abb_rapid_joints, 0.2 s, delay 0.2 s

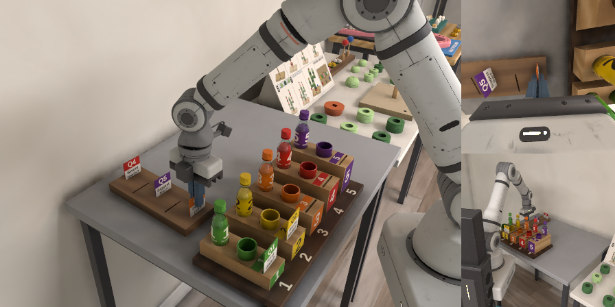R joints 10 31 103 0 45 -66, 582 -94 836, 0 0 -100, -82 57 0, 2. Torso joints 399. Base. Camera 471 610 1417, 5 -84 -54, -100 -6 1
MoveAbsJ [10.2,31.2,103.2,0.0,45.4,-65.7], vmax, fine, tool0;
g_MoveTo 1.7;
Set_torso [399.1];
Set_base [0.0,0.0,0.0];

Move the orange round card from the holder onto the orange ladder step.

MoveAbsJ [10.2,26.3,101.0,0.0,52.6,-65.8], vmax, fine, tool0;
g_MoveTo 0.1;
